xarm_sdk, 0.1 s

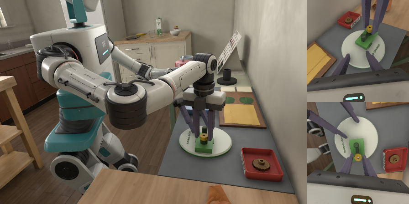R 494 -228 70, 0 -1 -100, 85 -53 0, 36. L 508 -112 31, 30 -62 -72, -90 -44 0, 64. Base. Camera 354 -838 497, -4 91 -42, 99 0 -10
right.set_servo_cartesian([493.5, -228.2, 70.2, 179.7, 0.3, 58.2])
right.set_gripper_position(242)
left.set_servo_cartesian([508.0, -111.9, 30.8, -179.9, -43.6, -64.0])
left.set_gripper_position(427)
base.move(0.0, 0.0, 0.0)

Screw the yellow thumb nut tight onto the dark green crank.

right.set_servo_cartesian([495.3, -228.2, 69.3, 180.3, 0.3, 85.2])
left.set_servo_cartesian([507.5, -110.0, 16.0, -179.6, -42.0, -64.2])
left.set_gripper_position(428)
